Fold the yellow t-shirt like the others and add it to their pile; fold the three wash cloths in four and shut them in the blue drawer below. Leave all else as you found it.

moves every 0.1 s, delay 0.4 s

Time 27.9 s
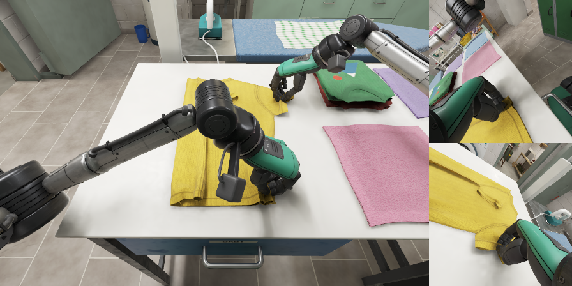C550 R549593371500600500412500548000t514546620i517559625m503555623r488553622l472555609e599553284 L526593297500600500400500501000t515455621i516441625m504444624r488447622l472445609e425576285 E500542

R499497500500499499500 L500500501500500500500
R497492501500498499500m501493497 L499498501500500499500m500509496
R494484501500496498500 L498495500500500497500
R492478500500495497500 L498492500501500496500l500501500
R490476499501494496500 L498491499501500496500
R489478499501494496500 L497492499500500496500r500501500
R486481500501493496500 L497493499500500496500
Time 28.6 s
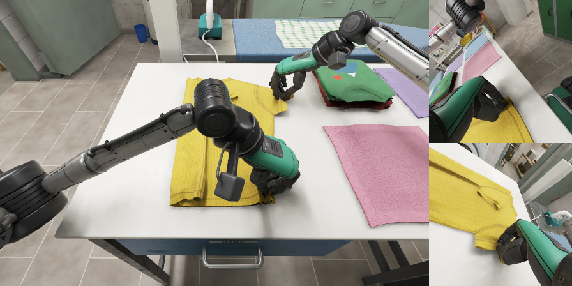C550 R548591371501600500411501546000t514546620i517559625m503555623r488553622l472555609e598552284 L526593297501600499400501501000t515455621i516441625m504444624r488447622l472445609e425576284 E500542

R483483500501492496500 L496494500500500496500
R479484500502492496500 L495495500500500496500
R475484500503491496500 L494496500500500495500
R472485499503491496500e484489511 L493496500500500495500
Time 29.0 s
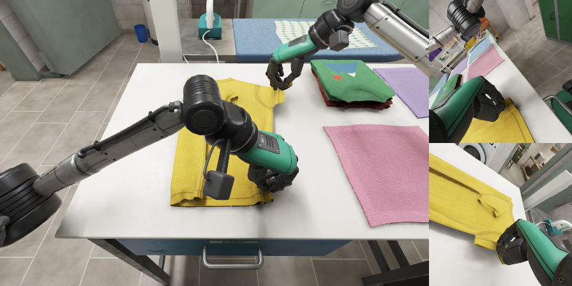C550 R544582371506600501408505538000t514546620i517559625m503555623r488553622l472555609e596548287 L525589297507600500400507501000t515455621i516441625m504444624r488448622l472446609e423576283 E500542

R471488499503491496500e483489511 L492497500500500495500
R471491500503491496500 L493497500500500495500
R471494500503490497500 L493498500499500495500
R471499499503490497500 L493500500499500495500
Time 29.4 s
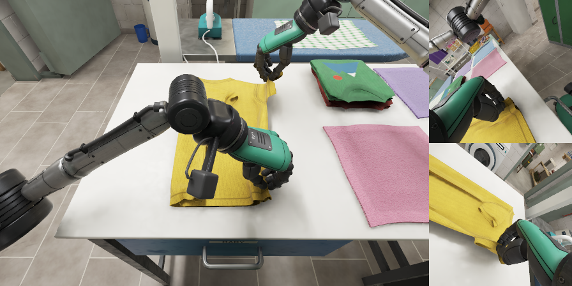C550 R535575371512599506404510527000t514546621i517559625m503555623r488553622l472555609e590545291 L523588297514599500401514501000t515455621i516441625m504444624r488448622l472446609e419577281 E500542

R472502499503491496500 L493500500500500494500
R471505499503491496500 L494501499500500494500
R470506499503490497500 L493501500500500494500
R471509500503491497500 L493502500500500494500
